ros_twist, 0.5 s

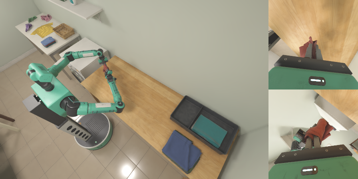R 640 54 237, 44 89 -7, -60 23 -77, 6. L 665 108 215, -13 -26 -96, 90 -44 0, 10. Base. Camera 143 -981 1415, 35 41 -84, 66 -75 -8

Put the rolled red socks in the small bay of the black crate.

right_twist: {linear: {x: 0.001, y: 0.002, z: -0.001}, angular: {x: -0.09, y: -0.21, z: 0.02}}
right_gripper: {position: 0.008}
left_twist: {linear: {x: 0.007, y: 0.015, z: 0.000}, angular: {x: 0.00, y: 0.00, z: 0.00}}
left_gripper: {position: 0.005}
cmd_vel: {linear: {x: 0.000, y: 0.000}, angular: {z: 0.000}}
